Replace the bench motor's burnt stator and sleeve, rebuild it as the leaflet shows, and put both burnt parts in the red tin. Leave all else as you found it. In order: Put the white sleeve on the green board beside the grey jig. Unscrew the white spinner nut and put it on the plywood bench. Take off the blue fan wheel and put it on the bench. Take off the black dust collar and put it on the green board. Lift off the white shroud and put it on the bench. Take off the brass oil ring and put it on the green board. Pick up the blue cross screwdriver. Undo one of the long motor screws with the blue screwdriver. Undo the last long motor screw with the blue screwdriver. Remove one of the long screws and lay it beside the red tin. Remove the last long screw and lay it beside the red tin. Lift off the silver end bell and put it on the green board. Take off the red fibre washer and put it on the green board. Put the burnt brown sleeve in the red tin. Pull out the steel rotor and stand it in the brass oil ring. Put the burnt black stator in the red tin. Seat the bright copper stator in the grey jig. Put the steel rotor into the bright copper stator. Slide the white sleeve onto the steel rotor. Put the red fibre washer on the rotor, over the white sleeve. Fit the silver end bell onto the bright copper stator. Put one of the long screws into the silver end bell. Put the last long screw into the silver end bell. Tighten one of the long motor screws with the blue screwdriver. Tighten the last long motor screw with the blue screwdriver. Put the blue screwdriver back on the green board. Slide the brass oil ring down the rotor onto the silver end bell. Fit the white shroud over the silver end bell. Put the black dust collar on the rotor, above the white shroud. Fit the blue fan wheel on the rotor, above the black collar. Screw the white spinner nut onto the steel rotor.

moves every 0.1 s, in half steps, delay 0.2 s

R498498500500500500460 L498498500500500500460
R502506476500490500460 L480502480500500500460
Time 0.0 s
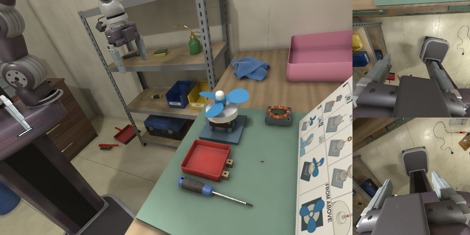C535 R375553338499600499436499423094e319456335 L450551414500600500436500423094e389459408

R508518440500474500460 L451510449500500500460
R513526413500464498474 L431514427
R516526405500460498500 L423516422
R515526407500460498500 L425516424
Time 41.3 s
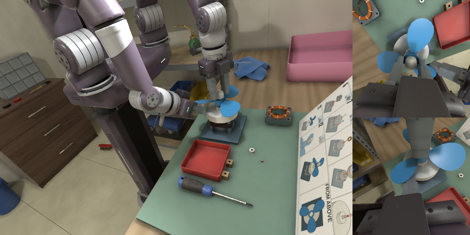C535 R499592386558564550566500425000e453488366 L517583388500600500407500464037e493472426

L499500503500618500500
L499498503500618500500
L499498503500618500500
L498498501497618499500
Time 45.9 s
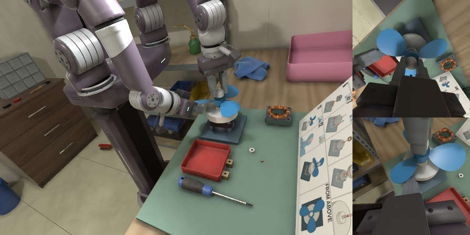C535 R499592386558564550566500425000e453488366 L517582388500600500596500529027e493471427

R459454468 L524466526500510500500
R460456465500502504532 L550480548500518500500
R475472459501518527500 L568500560500522500500
R489490451503534551500 L576512565500524500500
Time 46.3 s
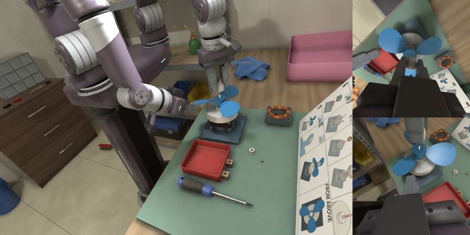C535 R494585381558564550565500424000e447482364 L519576390500600500597500526027e492468430

R496498447503546563500 L577522567502526499500
R494498444499552563500 L577526567502526499500
R494496444494556559500 L573532564502526499500
R492494445489558554500 L570538564499524498500
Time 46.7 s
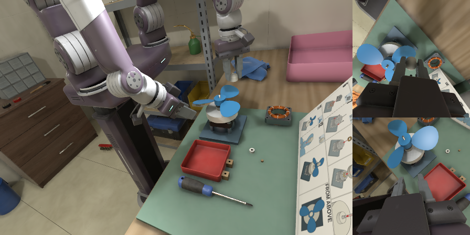C535 R490582371546579540545518413032e446472364 L534578403499600500600501509027e501469436

R493494447486558549500e525474500 L566540559499522498500e557526516
R493496451485554543500 L560540553501522497500
R494494453482552538500 L555538549501520497500
R494496457481548531500 L551538545501518497500
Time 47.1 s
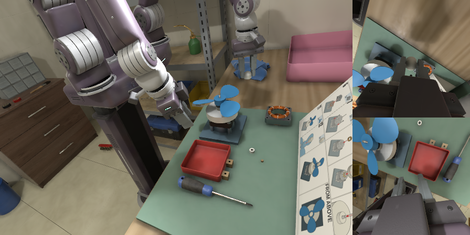C535 R488581357521596518492520402032e454462364 L551586417499600500599501489027e515476441

R494496462482544529500 L549534541501516497500
R496496472486532520500 L553536546499518498500
L561542555500522500500
L566546559502524499500
